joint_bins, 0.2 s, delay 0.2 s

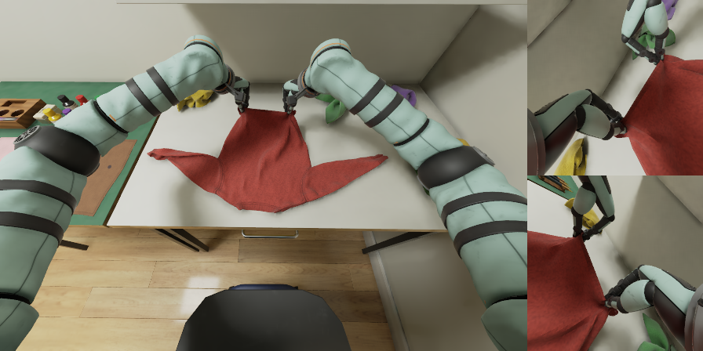R joints 80 39 -42 86 75 -87 56, 675 -74 876, 7 3 -100, 92 39 8, 0, tips 12 35 104, 18 40 105, 3 39 106. L joints 88 42 -53 81 79 -77 53, 686 62 877, 7 -3 -100, -90 43 -7, 0, tips 13 -32 105, 18 -43 106, 3 -40 105. Torso joints 132. Base. Head 0 41. Camera 222 -1 1221, 53 0 -85, 0 -100 0

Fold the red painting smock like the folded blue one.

132 118 124 113 127 130 124 0 128 128 128 128 128 128 128 128 128 126 127 128 119 132 129 118 0 128 128 128 128 128 128 128 128 128 128 128 128 128 128 128
